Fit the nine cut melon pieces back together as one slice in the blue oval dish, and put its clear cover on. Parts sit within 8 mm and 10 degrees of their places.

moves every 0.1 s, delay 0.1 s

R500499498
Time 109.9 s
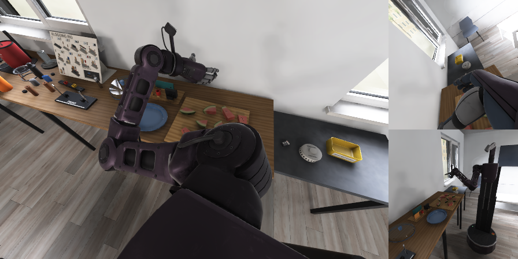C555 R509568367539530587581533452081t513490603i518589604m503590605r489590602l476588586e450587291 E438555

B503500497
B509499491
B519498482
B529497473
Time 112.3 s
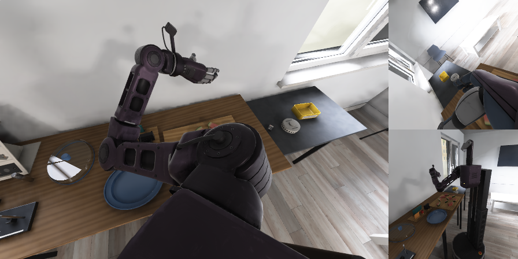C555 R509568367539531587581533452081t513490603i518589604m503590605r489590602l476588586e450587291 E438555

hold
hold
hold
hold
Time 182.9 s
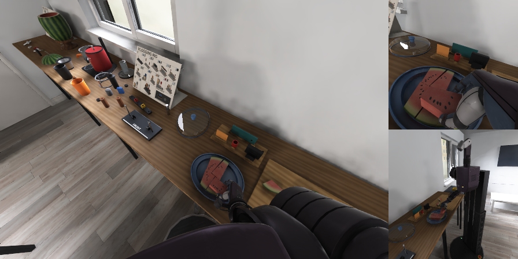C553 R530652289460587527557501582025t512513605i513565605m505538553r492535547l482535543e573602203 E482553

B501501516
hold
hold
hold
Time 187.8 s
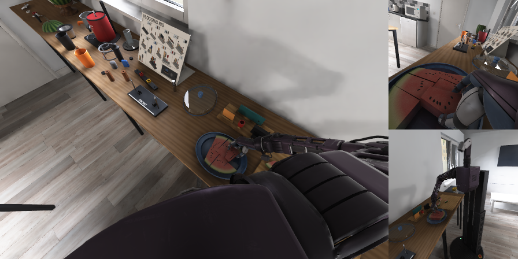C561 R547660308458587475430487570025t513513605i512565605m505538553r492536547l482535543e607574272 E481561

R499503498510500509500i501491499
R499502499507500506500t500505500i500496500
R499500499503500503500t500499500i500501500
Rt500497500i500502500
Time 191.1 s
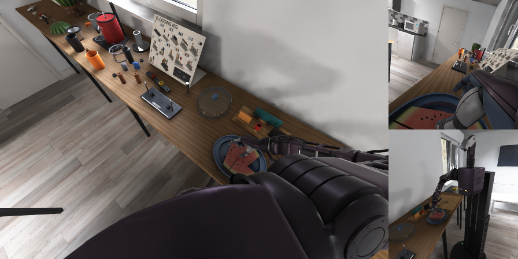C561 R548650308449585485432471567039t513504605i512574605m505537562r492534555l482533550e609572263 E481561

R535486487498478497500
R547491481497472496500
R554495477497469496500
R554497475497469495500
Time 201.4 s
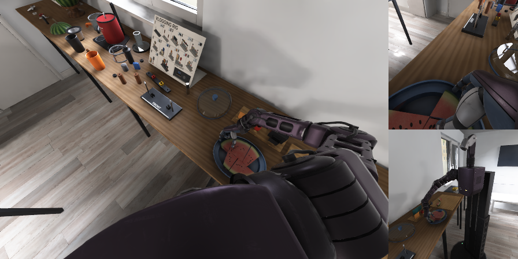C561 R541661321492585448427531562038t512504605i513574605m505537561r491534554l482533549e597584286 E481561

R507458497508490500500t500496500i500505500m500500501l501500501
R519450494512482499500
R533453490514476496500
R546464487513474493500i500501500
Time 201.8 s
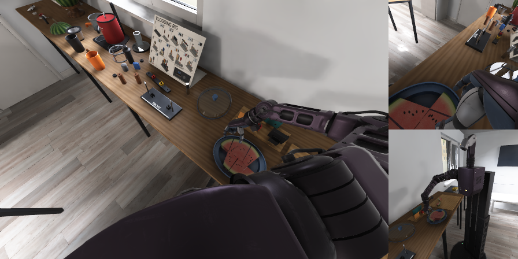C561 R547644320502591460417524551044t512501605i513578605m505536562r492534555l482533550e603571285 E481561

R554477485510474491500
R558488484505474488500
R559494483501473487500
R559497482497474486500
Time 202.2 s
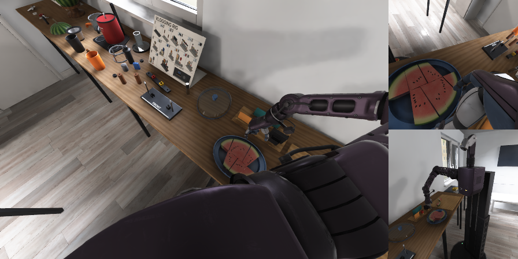C561 R570636315527594476408532521045t512500605i513579605m505536562r492534555l482533550e608545283 E481561

R560498481493474487500
R560499479490475488500
R559500478487475490500
R559501476485475491500
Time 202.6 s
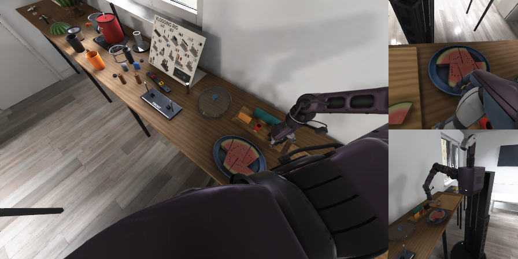C561 R595635307549585482413547484045t512500605i513579605m505536562r492534556l482533550e607537282 E481561

R558502475483475494500
R558502473482476497500
R558503470481475500500
R557503469481475503500
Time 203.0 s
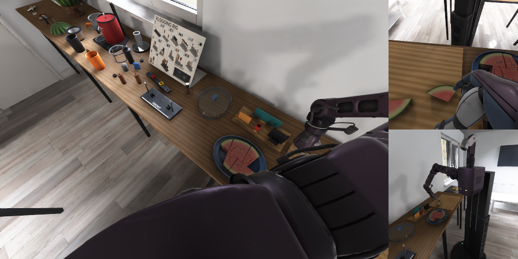C561 R620635297561578482428543446045t512500605i513579605m505536562r492534556l482533550e607538282 E481561

R555504467482475506500
R553506465483475508500
R550515466485475511500
R544528468486475513500
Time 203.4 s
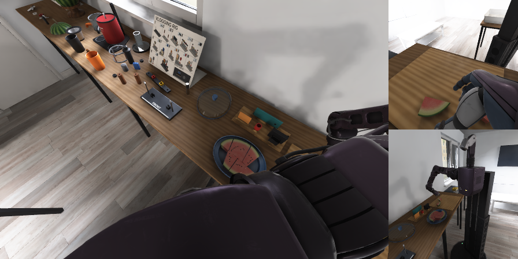C561 R643637284559579484450520416045t512500605i513579605m505536562r492534556l482533550e608543282 E481561

R532535475489477513500
R517537485493482511500
R505528494496488507500
R499515498
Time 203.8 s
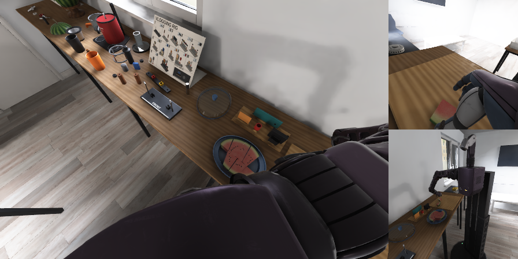C561 R654651276548587488474501403045t512500605i513579605m505536562r492534556l482533550e608559279 E481561

hold
hold
hold
hold
hold
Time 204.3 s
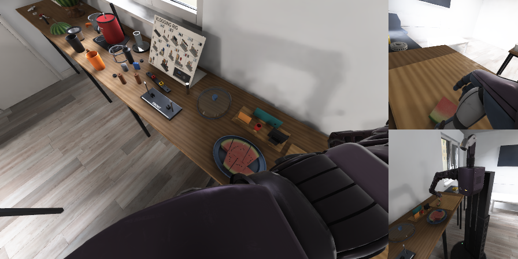C561 R654653276547587489477500403045t512500605i513579605m505536562r492534556l482533550e608563278 E481561

R498499500
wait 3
R498511500
R498522500
R498524499
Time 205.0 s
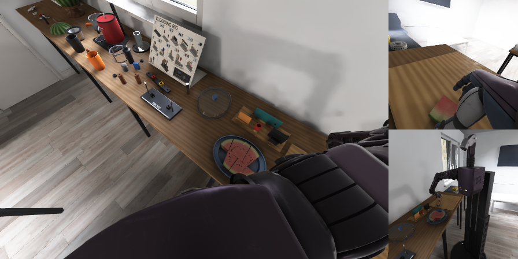C561 R654656276547587489477500403045t512500605i513579605m505536562r492534556l482533550e608564278 E481561

R498517499t500504500i500495500
R498510500
R498506500t500504500i500495500
Rt500503500i500497500
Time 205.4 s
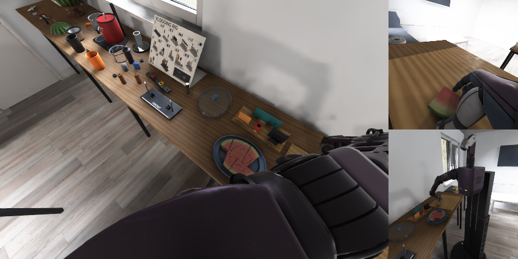C561 R654663276547587489477500403040t512503605i513574605m505536562r492534556l482533550e605574277 E481561

Rt500503500
Rt500502500i500496500
Rt500506500i500492500m500500498r500500498l500500499
Rt500501500i500498500m499500500r500501500l500499500
Ri500502500m500500501r500500501
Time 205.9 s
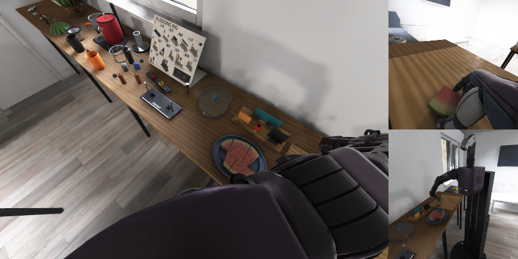C561 R654664276547587489477500403033t512507605i513569605m505536562r492534555l482533550e605575277 E481561

Ri500504500m500500501r500500501l500500501
hold
R499498500i500501500
hold
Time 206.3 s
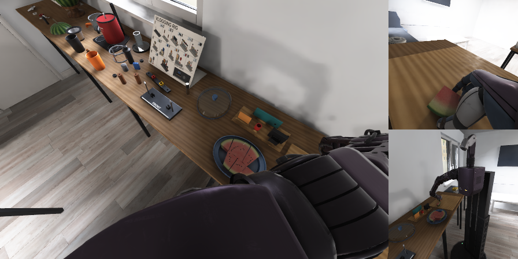C561 R654664276547587489477500403034t512507605i513572605m505536562r492534556l482533550e605575277 E481561

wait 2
Rt500504500i500495500
hold
Rt500504500i500495500
Rt500502500i500498500
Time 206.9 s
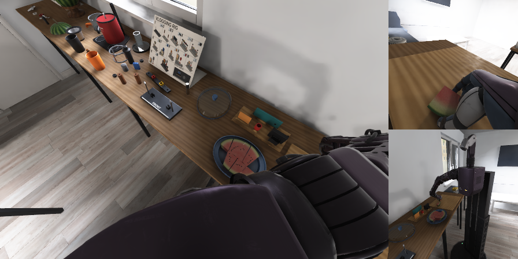C561 R654663276547587489477500403031t512509605i512569605m505536562r492534556l482533550e605575277 E481561

R498499500t501507500i501493500m500500498r500500498l500500498
Rt501511499i501490499m500500497
R498497500r500500497l501500498
R499494500t501512499i501489499m500500497l501501498
R498485500501502499500r500500498
R495472501501506496500m500500497r500500498l500500498
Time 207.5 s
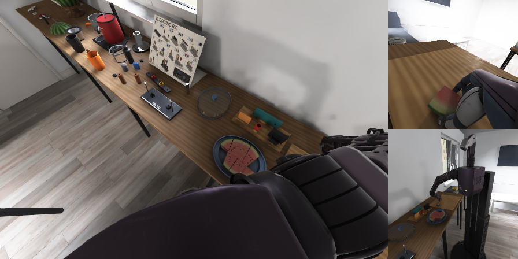C561 R654662276548587489477500403029t513511605i513568605m505537559r492534553l483533547e605574277 E481561

R487465503502513492500r500500498l500500498
R475469506504520488500
R466477509507525486500m500500498r500500498l500500498
R460483511509527487500
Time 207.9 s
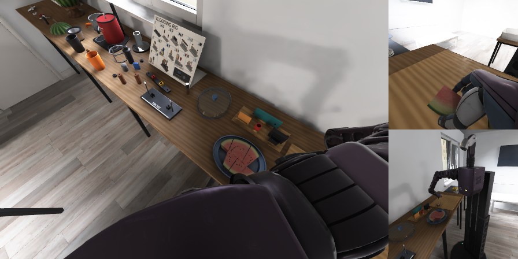C561 R648650277556581483458509410028t513511605i513568606m505537556r492534550l482534545e608560279 E481561

R458489511510527490500
R456493512511528492500m500501498r500501498l500501499
R456496512512528495500
R455497511514528497500
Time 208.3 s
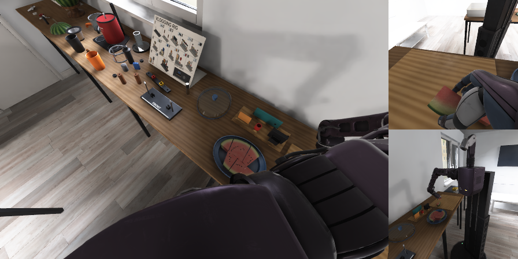C561 R631645281558576472430529434029t513511605i513568606m505537554r492534548l482534544e608550281 E481561

R455497511514528500500
R455498511514529504500
R455499511513529507500
R455500510512528509500
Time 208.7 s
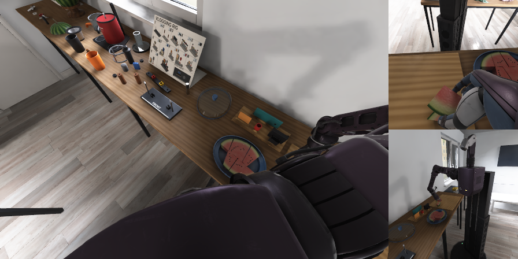C561 R613645285544583467411536472029t513511605i513568606m505538553r492535548l482534544e608542282 E481561

R457501509510527511500
R458502509509528513500
R459503509506528515500
R460505509503527516500
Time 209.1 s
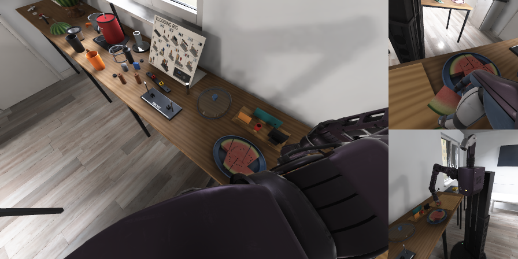C561 R595645289517592466404523513029t513511605i513568606m505538553r492535548l482534544e608538280 E481561

R461509509500526516500
R462512508496526516500
R469515507494523514500
R479517505494518510500
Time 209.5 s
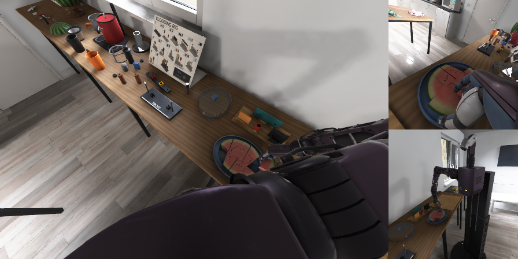C561 R578649292483591463412503548029t513511605i513568606m505538553r492535548l482534544e609545279 E481561

R488514503495512506500
R494507501
hold
hold
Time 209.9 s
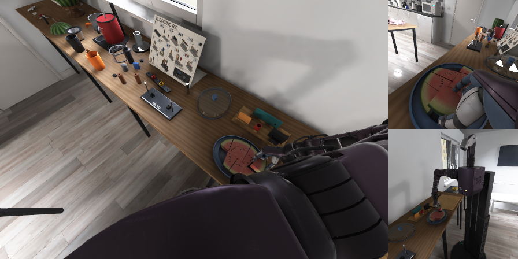C561 R574654293471587461420500560029t513511605i513568606m505538553r492535548l482534544e609554279 E481561

hold
R500505500500500500500
R500512499500500501500
R500515499
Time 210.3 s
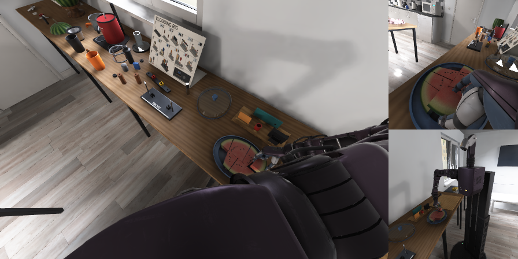C561 R574655293470587461420500560029t513511605i513568606m505538553r492535548l482534544e609554280 E481561

R500515499500500501500
R500511499504500505500
R500506498508500509500
R499504497511500511500
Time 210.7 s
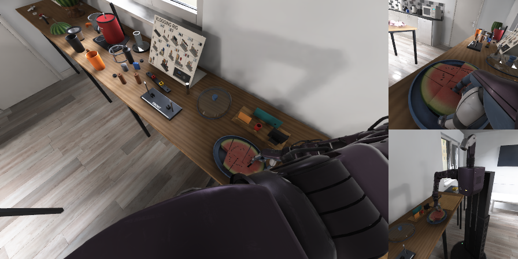C561 R574661292466587464420493560029t513511605i513568606m505538553r492535548l482534544e608561279 E481561

R499504497511500511500
R500504498510500510500
R499503499508500509500t500508499i500491499r500501499l500501499
R498501499505500506500t500503500i500497500r500501500l500501500
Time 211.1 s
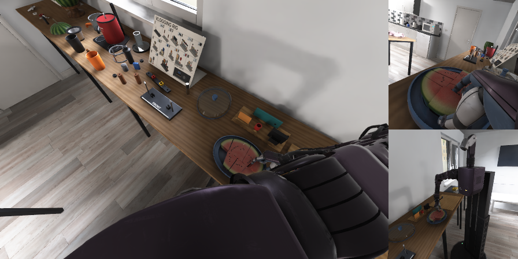C561 R574663292452585477423472557029t513511605i513568606m505538553r492535548l482534543e607568278 E481561

R498499500t500499500i500501500r500499500l500500501
R499497500t500497500i501503500r500499500l500499501
R499495500t500495500i501505500l500499500
Rt500491500i500508500m500499504r500500503l500500501
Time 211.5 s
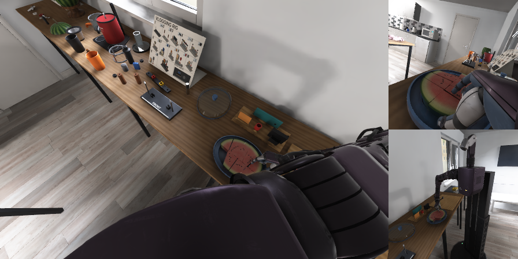C561 R574662292449584479424468556032t513509605i513570606m505538553r492534548l481534544e606570277 E481561

Rt500493500m500500505l500500501
Rt500496500m500500505r499501505l501499505
Rm500500505r500500505
Rm500499504l500500503
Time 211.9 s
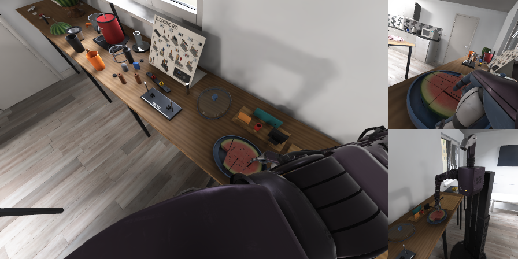C561 R574661292449584479424468556043t513502605i513577606m505537558r492535552l482534547e607570277 E481561

Rl500500501
Rr500500501l500500501
R499500500m500500501l501499501
Rl500500501
Rl500500501
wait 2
R500485500501497498500
R503472500503492496500t500499500
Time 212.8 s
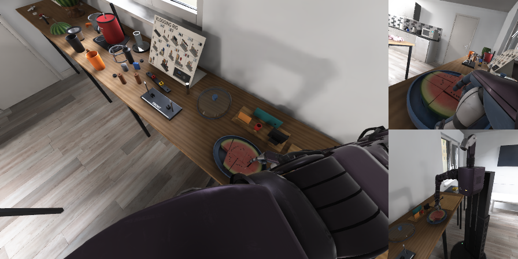C561 R574661292449584479424468556042t513502605i513577606m505536562r492534555l482533550e607570277 E481561

R510469499506484492500t500504500i500495500m500500499l500500499
R517476498509477490500t500509500i500491500m500500497r500500497l500500498
R524483498511474489500t500501500i500499500m500501500r500499500l501500500
R528488497512473490500t500497500i500504500m500500501r500500501
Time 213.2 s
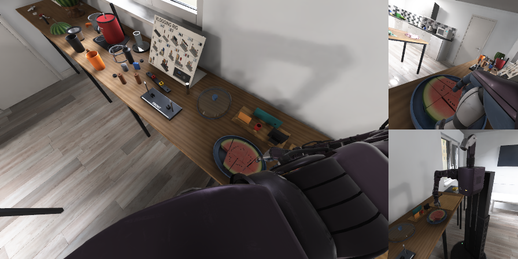C561 R579651291462590477411472537037t513505605i513573606m505536561r492534554l482533549e609556279 E481561

R530493496513473491500l500500501
R531496496514474493500
R531498495514474494500
R531499494515473495500
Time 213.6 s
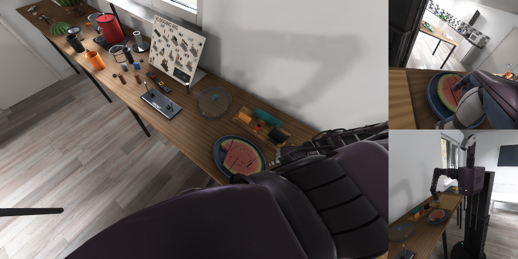C561 R592648290482597485402481496041t513502605i513576606m505536562r492534555l482533550e609549279 E481561

R532500494516473496500
R532502494516473498500
R531505494515474500500
R529508494515475501500
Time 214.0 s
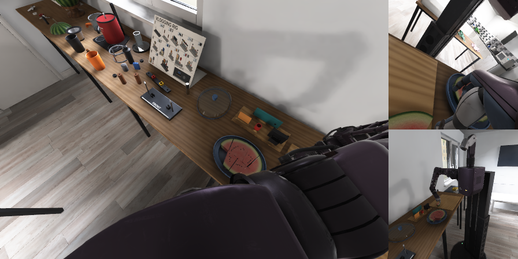C561 R606648288489599502410491457042t513502605i513576606m505536562r492534555l482533550e609548279 E481561

R521511495513479502500
R513512497509483502500
R505508498505491501500
R501502500502497500500
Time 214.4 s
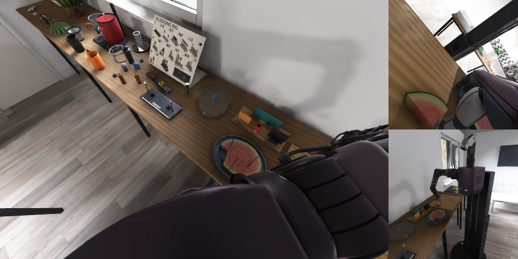C561 R615653287484597516428499431042t513502605i513576606m505536562r492534555l482533550e609553279 E481561

R499500500
hold
hold
R498511500
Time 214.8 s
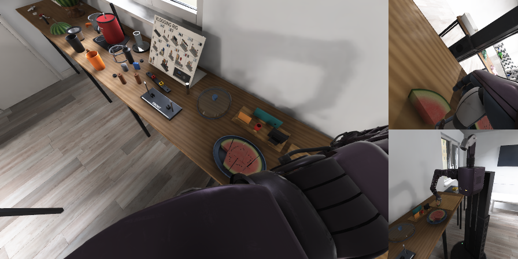C561 R616653287483597517430500429042t513502605i513576606m505536562r492534555l482533550e609554279 E481561

R498522500500499500500
R498523500
R498517501t500503500i500497500
R498510500
